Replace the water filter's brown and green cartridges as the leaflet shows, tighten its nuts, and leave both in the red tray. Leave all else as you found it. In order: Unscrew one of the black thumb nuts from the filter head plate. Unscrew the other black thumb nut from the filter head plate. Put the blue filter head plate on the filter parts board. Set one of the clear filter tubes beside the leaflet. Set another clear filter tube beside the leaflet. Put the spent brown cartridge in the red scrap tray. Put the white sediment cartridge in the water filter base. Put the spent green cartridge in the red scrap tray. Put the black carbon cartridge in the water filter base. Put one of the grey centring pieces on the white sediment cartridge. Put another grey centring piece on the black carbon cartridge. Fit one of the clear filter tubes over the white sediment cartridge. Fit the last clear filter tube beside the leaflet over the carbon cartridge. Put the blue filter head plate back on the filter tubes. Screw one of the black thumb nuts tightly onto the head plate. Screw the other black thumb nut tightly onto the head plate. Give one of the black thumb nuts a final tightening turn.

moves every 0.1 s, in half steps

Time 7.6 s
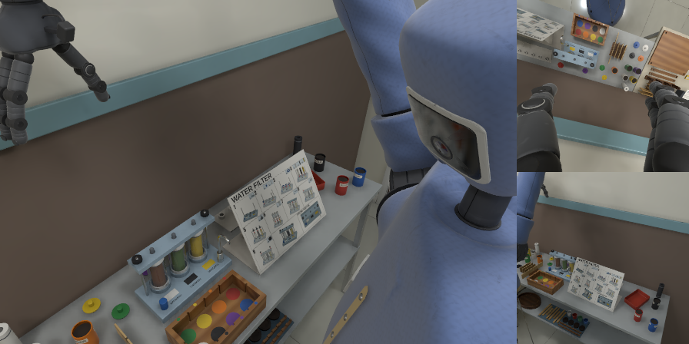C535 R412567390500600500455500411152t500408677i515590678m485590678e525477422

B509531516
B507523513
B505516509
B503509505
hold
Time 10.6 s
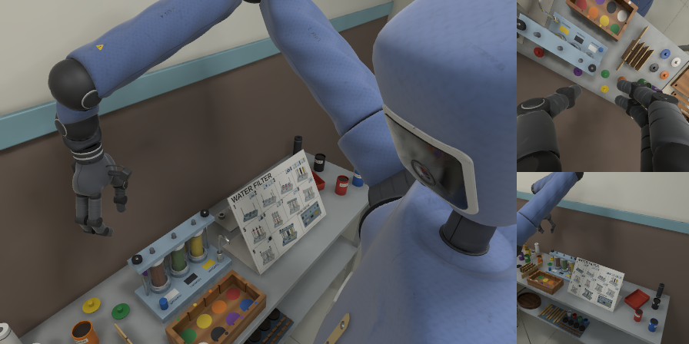C535 R413647405500600499479499402055t500454677i515531678m485531678e501517456

R515592527502494501500t500512500i500494500m500494500e487566540
R515590527502494501500t500513500i500496500m500496500e487584551
R514586526500492500500t500512500e490584550
R512574524500494500500t500507498i500493498m500493498e494560534
R511558517501496503500t500503500i500499500m500499500
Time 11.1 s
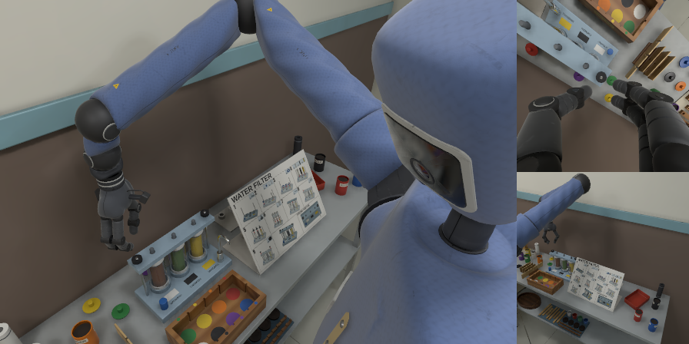C535 R416670412500600499485500401031t500471676i515524677m485524677e498535467

R509538510t500502500
R505520504502498501500e500534517
R503506499500498500500
R503502499
hold
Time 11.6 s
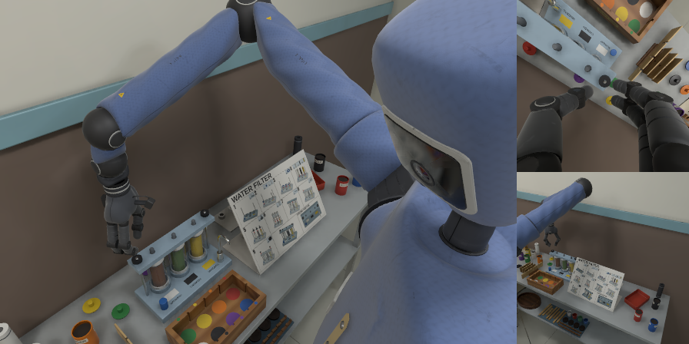C535 R417675414500600500486500401031t500472677i515526678m485526678e498541470

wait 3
R501496496
R500494494
R500494494
hold
hold
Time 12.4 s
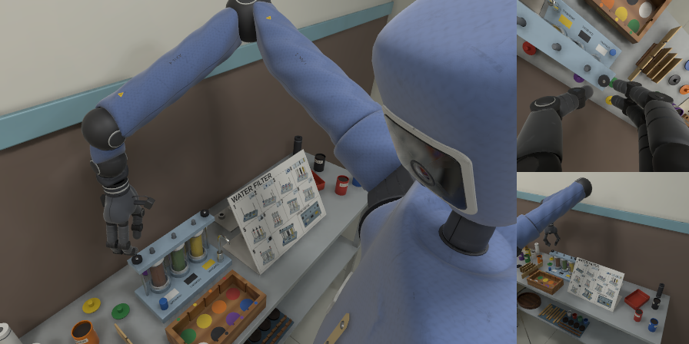C535 R417674413500600500486500401031t500472677i515526678m485526678e498541470

R501500496500534500500
R502502494500568500500e498524510
R504504495500586500500
R504506495501594498500e497532514
R502506494500596500500
